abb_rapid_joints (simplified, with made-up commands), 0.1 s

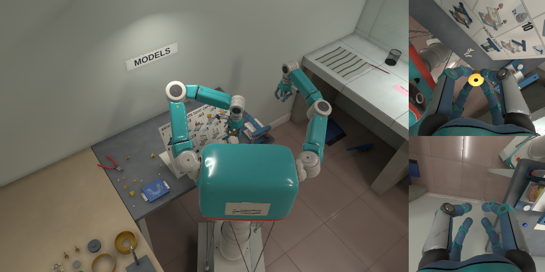R joints 92 42 -62 54 89 -104 -59, 602 -257 163, -1 0 -100, 0 100 0, 29, tips 0 -21 123, 21 0 123, 0 21 123, -20 0 123. L joints 122 42 -81 119 -64 78 136, 306 42 189, 8 -1 -100, 81 59 6, 22, tips 0 17 122, 19 0 123, 0 -19 122, -17 0 123. Torso joints 374. Base. Camera -805 197 1474, 64 0 -77, 1 -100 2
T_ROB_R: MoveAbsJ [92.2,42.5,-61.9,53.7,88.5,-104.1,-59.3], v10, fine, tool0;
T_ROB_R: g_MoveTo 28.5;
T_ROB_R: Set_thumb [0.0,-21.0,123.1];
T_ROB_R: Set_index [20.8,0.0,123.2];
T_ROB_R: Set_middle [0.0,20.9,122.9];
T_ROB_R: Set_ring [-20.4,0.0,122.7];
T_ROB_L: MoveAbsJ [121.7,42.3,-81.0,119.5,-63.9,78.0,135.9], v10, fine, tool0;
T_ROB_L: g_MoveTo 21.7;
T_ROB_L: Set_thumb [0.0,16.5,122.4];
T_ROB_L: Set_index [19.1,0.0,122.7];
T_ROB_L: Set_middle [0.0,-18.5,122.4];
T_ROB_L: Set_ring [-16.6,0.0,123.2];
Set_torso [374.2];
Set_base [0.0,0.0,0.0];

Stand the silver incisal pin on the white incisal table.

T_ROB_R: MoveAbsJ [94.5,37.3,-62.8,43.2,87.0,-103.6,-63.8], v500, fine, tool0;
T_ROB_R: g_MoveTo 28.2;
T_ROB_R: Set_thumb [0.0,-21.2,123.0];
T_ROB_R: Set_index [20.9,0.0,123.1];
T_ROB_R: Set_middle [0.0,21.1,122.9];
T_ROB_R: Set_ring [-20.5,0.0,122.6];
T_ROB_L: MoveAbsJ [119.7,40.5,-83.3,121.2,-67.8,75.0,138.4], v200, fine, tool0;
T_ROB_L: g_MoveTo 6.8;
T_ROB_L: Set_thumb [0.0,6.7,117.9];
T_ROB_L: Set_index [2.5,0.0,115.1];
T_ROB_L: Set_middle [1.0,-3.5,115.4];
T_ROB_L: Set_ring [-0.6,0.0,115.1];
